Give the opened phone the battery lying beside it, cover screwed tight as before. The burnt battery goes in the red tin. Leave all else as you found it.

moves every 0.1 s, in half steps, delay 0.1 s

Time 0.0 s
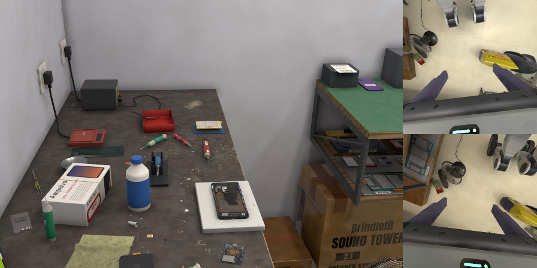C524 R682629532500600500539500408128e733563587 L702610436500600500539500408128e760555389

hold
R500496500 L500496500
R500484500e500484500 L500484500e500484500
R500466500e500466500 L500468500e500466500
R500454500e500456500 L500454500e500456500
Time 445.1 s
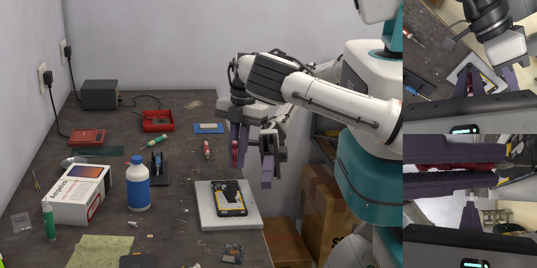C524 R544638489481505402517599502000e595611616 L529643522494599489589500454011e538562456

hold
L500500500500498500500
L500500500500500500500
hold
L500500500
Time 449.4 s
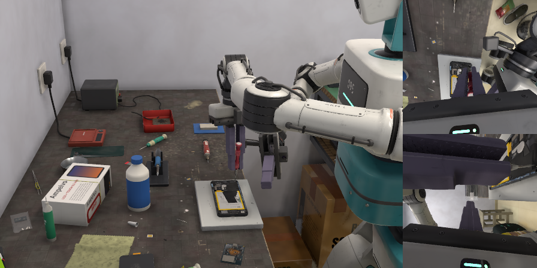C524 R544638489481505402516599502000e595611616 L529644522504599488595500532011e536576456

hold
L500498500500500500500
L500492500500492500500
L500492500500452500500
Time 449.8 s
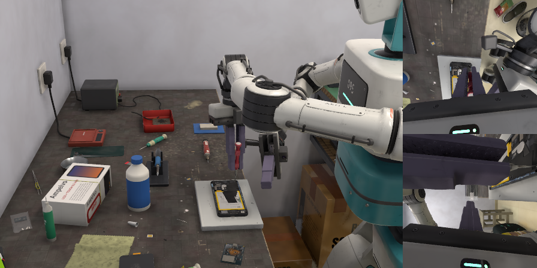C524 R544638489481505402516599502000e595611616 L529644522504599488595500531011e536576456

L499498498500410500500
L499500498500392500500e493502481
L500500500500388500500
L500500500500386500500e490498470
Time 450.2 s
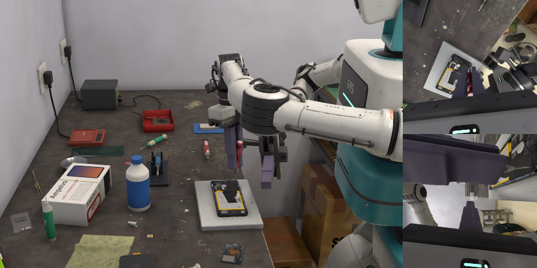C524 R544638489481505402517599502000e595611616 L529643522510599492563500578011e535576453

L499500498500386500500
L499500498500388500500
L502500499500388500500e491490463
L502500499500386500500
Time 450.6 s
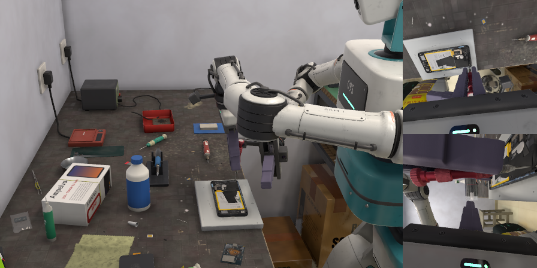C524 R544638489481505402517599502000e595611616 L529643522512599503481500598011e532577446

L500498500500386500500
L500500500499386498500e497484477
L500500500499386498500
L502500499500386500500
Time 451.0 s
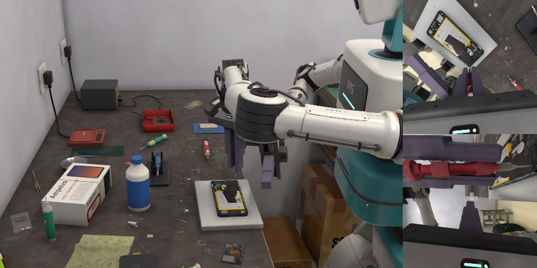C524 R544638489481505402517599502000e595611616 L529643522506599511412500548011e531573439

L502500499500386500500e503476501
L500500500499386498500
L501500502499386498500
L500500500500386500500e509474522
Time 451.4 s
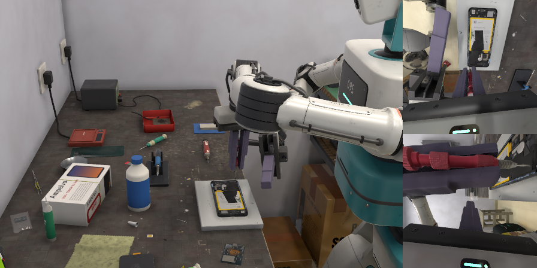C524 R544638489481505402516599502000e595611616 L529643522495599512407500463011e531568439

L500500500500388500500
L501498502500388500500
L501500502500386500500
L500500500500386500500e513488538
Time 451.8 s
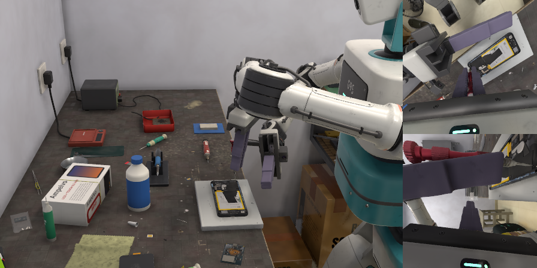C524 R544638489481505402517599502000e595611616 L529643522488599504468500405011e534564445

L500500500500386500500
L500500500500386500500e513492533
L500500500501386502500
L500498500501388502500
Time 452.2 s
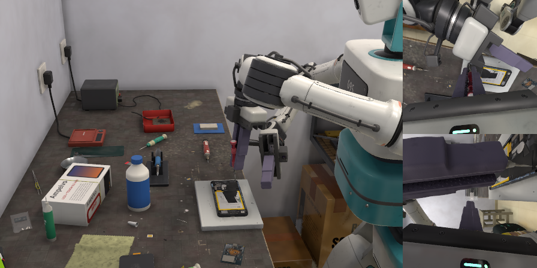C524 R544638489481505402516599502000e595611616 L529644522490599493553499415011e536562453

L501500502500396500500e507502519
L498502501500436500500
L498500501501478502500
hold
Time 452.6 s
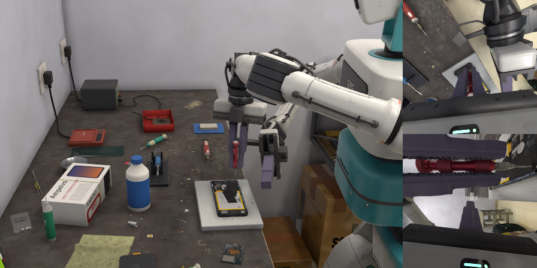C524 R544638489480505402516599502000e595611616 L529643522497599487595500470011e538562457

hold
L500502500
L500504500
L500508500
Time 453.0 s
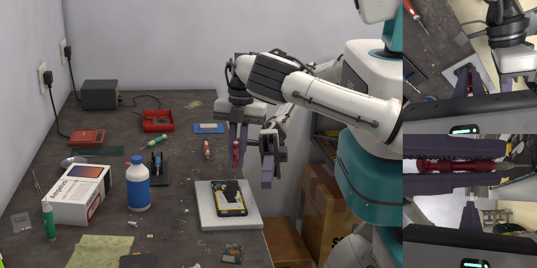C524 R544638489481505402516599502000e595611616 L529644522496599488596500471011e538562457

L500508500
L500506500
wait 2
L500500500
L502494499
hold
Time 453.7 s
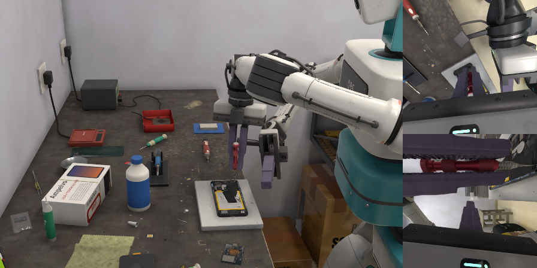C524 R544638489481505402516599502000e595611616 L529644522496599488596500471011e538563457

hold
L501502502
L501504502
L500506500
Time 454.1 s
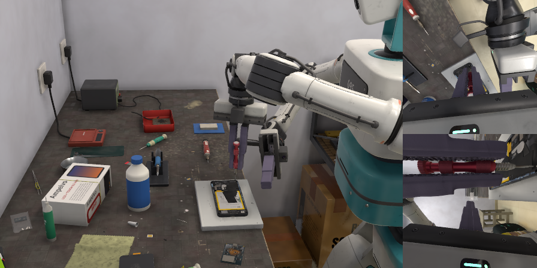C524 R544638489481505402517599502000e595611616 L529644522496599488596500471011e538563457

L500506500
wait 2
L500500500
L500496500
L500494500
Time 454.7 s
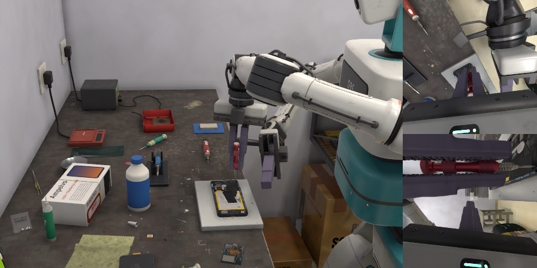C524 R544638489481505402516599502000e595611616 L529644522496599488596500471011e538563457

hold
L499502498
L499506498
L500506500
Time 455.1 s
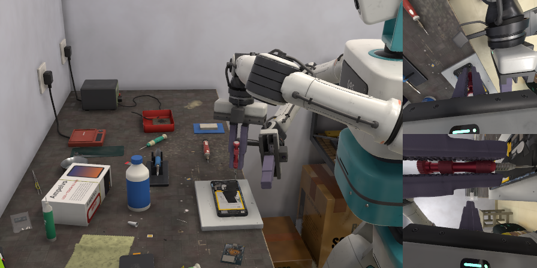C524 R544638489481505402517599502000e595611616 L529644522496599488596500471011e538563457

L498506501
hold
hold
L500500500
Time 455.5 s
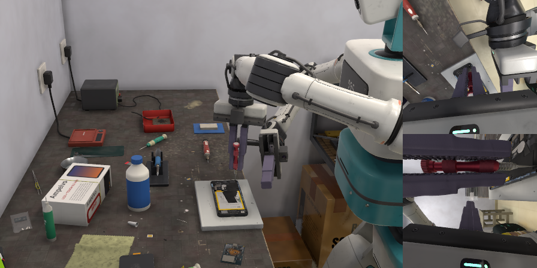C524 R544638489481505402516599502000e595611616 L529644522496599488596500471011e538563457

L500494500
hold
hold
L498502501
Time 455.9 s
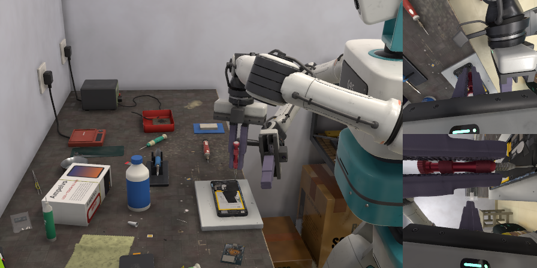C524 R544638489481505402517599502000e595611616 L529644522496599488596500471011e538563457

L498504501
L501506502
L501506502
hold
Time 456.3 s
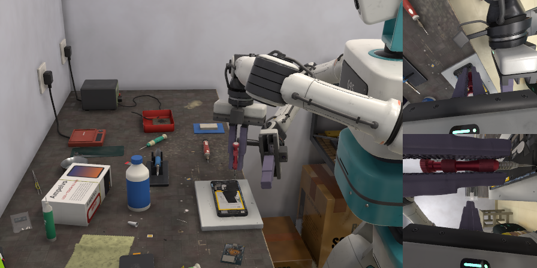C524 R544638489481505402516599502000e595611616 L529644522496599488596500471011e538563457

L500504500
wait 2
L502504499500548500500
L502504499499596498500
L502504499499612498500
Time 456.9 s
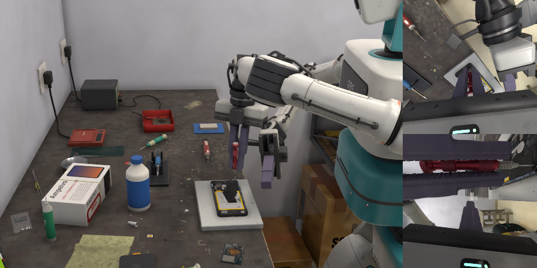C524 R544638489481505402516599502000e595611616 L529644522493599489586501448011e538563457

L502506499499614498500
L502506499499614498500e488506470
L501504497499616498500
L501504497499616498500e488508464
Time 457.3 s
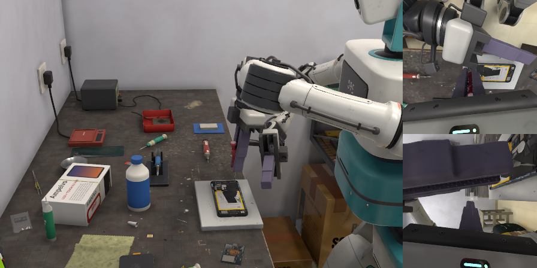C524 R544638489481505402516599502000e595611616 L529645522487599498516500401011e535564451

L499504498499614498500
L499504498498614501500
L499506498498616501500e491516473
L499506498500616500500
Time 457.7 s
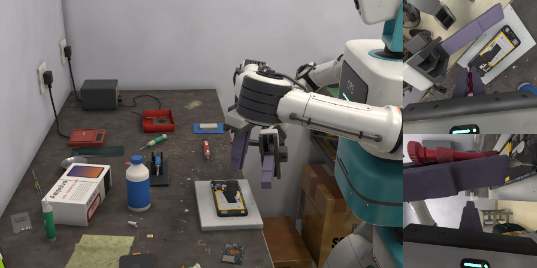C524 R544638489480505402516599502000e595611616 L529644522490599509434500425011e532567443

L499504498499614498500
L499504498498614501500e496522489
L499506498498614501500
L499506498500616500500
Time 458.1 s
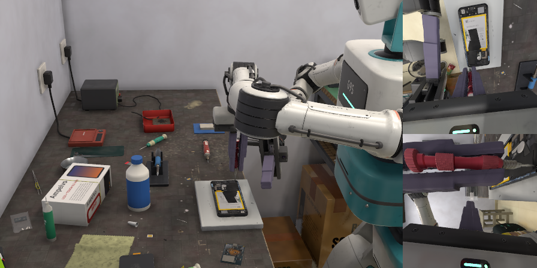C524 R544638489480505402516599502000e595611616 L529644522500599513400500502011e531571438

L498506501500616500500e501520513
L498506501500616500500
L500506500498616501500
L500506500500614500500e507506534
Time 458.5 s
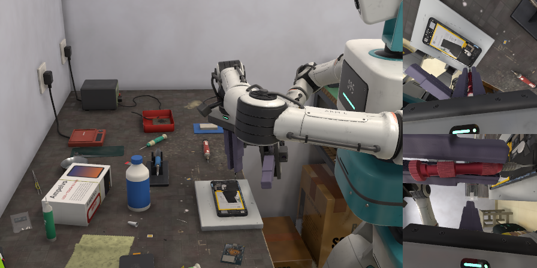C524 R544638489481505402516599502000e595611616 L529644522510599508438500578011e531576441

L501506502500614500500
L500506500501616502500
L500506500500616500500e511502532
L500506500500616500500
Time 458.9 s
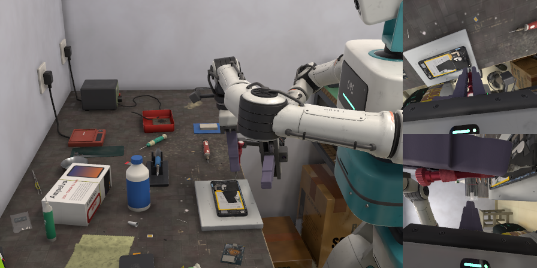C524 R544638489480505402516599502000e595611616 L529644522513599498520500598011e533577449

L501506502500616500500
L503506501500616500500e509496522
L502504499500608500500
L500504500500566500500
